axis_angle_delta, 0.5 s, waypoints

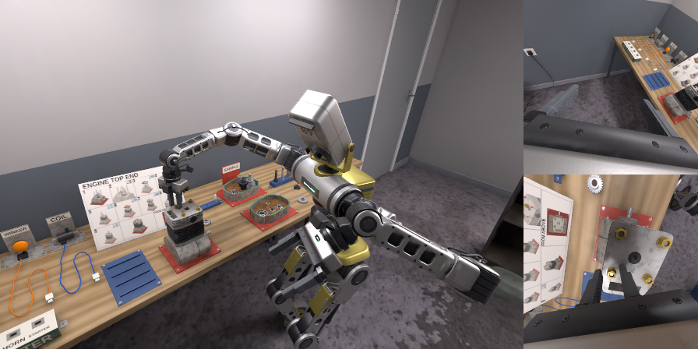R 564 -271 234, 0 0 -100, -67 75 0, 30. L 404 347 422, 80 -17 -58, -21 -98 1, 110. Base. Camera 633 730 893, -36 -81 -47, -92 39 4

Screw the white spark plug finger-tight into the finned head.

right position: -1.2 -4.0 2.6; rotation: 0.00 0.00 1.00 13.6
left position: 0.0 0.0 0.0
base: 0.0 0.0 0.0
